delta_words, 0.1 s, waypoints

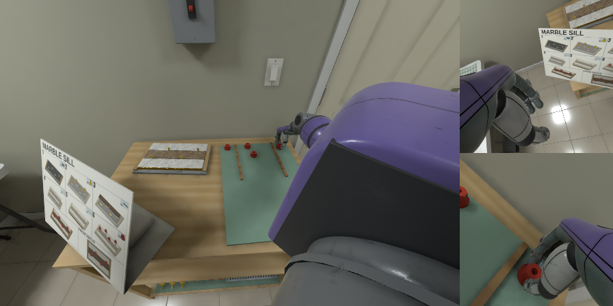R 268 518 659, 0 100 0, -26 0 97, 18, tips 15 26 124, 24 60 126, 6 59 124, -10 40 66. L -562 45 22, 14 91 -40, 30 -42 -85, 30, tips 15 -24 125, 23 -69 125, 6 -69 125, -10 -40 66. Base. Head -49 41. Camera 548, 0 66 75, 100 0 0

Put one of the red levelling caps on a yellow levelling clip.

R up 8 away 1 close 17t503524492i498488495m500491496r500500495 L up 1 tipaway 0 open 1t500500500m500500501r500500500 B500500500 E501500
